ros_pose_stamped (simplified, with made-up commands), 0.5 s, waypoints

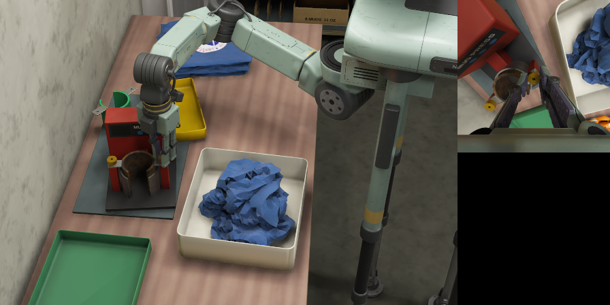R 603 248 130, 0 0 -100, -96 27 0, 21. Base. Camera 31 1442 1354, 24 -69 -68, -95 -30 -2
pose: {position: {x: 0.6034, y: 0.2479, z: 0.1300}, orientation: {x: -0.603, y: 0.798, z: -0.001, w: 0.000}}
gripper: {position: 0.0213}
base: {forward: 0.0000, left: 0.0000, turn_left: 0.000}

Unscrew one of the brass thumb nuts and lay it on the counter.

pose: {position: {x: 0.6036, y: 0.2477, z: 0.1299}, orientation: {x: -0.603, y: 0.798, z: -0.001, w: 0.000}}
gripper: {position: 0.0314}
